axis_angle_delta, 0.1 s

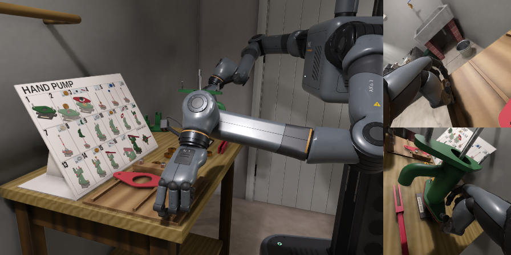R 490 -54 74, -4 11 -99, 84 54 2, 14, tips 17 25 108, 26 67 109, 6 44 75, -13 40 67. L 495 505 6, 0 -1 -100, -22 -98 1, 10, tips 17 -28 108, 26 -65 109, 6 -44 75, -13 -40 67. Base. Camera 395 1017 326, 13 -96 -26, -99 -14 1

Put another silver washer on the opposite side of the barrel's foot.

right position: 0.0 0.0 0.0; gripper: 1.4; thumb: 0.0 0.0 0.0; index: 0.0 0.0 0.0; middle: 0.0 0.0 0.0; ring: 0.0 0.0 -0.1
left position: 0.0 0.0 -0.2; rotation: -0.01 0.01 1.00 0.5; gripper: 0.3; thumb: 0.0 -0.5 0.0; index: 0.0 0.5 0.0; middle: 0.0 0.0 -0.1; ring: 0.0 0.0 0.0
base: 0.0 0.0 0.0
